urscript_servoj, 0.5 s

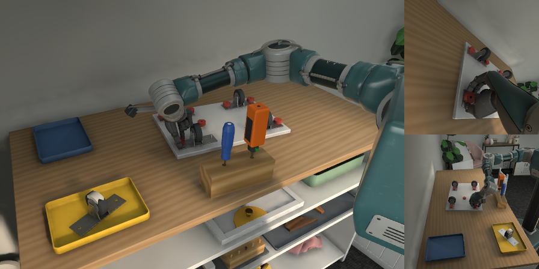R joints 87 22 -100 79 59 -103 107, 610 -119 37, -18 -12 -98, 58 -81 -1, 25, tips 14 27 124, 24 67 125, 6 68 125, -10 40 59, -22 39 54. Torso joints 614. Base. Camera 128 501 557, 46 -71 -54, -83 -55 3
servoj([1.5263, 0.3795, -1.7469, 1.3822, 1.0353, -1.7923, 1.8751])
rq_move(188)
set_thumb([0.014, 0.027, 0.124])
set_index([0.024, 0.067, 0.125])
set_middle([0.006, 0.068, 0.125])
set_ring([-0.010, 0.040, 0.059])
set_little([-0.022, 0.039, 0.054])
set_torso([0.614])
set_base([0.000, 0.000, 0.0000])

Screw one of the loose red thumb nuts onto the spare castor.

servoj([1.5956, 0.6986, -1.8521, 1.7675, 0.8420, -1.1334, 1.0915])
rq_move(171)
set_thumb([0.015, 0.023, 0.124])
set_index([0.024, 0.070, 0.125])
set_middle([0.007, 0.069, 0.125])
set_ring([-0.010, 0.040, 0.061])
set_little([-0.021, 0.039, 0.056])
set_torso([0.615])
set_base([0.000, 0.000, -0.0002])
